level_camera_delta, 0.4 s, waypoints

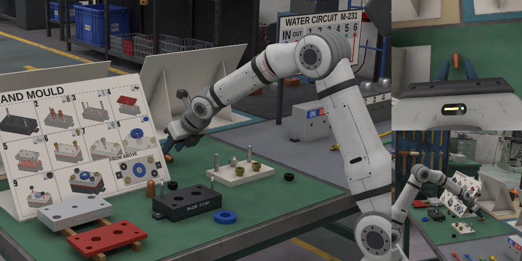R -59 579 1686, -43 74 52, 77 0 64, 37. Base. Camera 624, 0 30 95, 100 -1 0

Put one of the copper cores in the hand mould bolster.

R498528498501502500500 B500500500
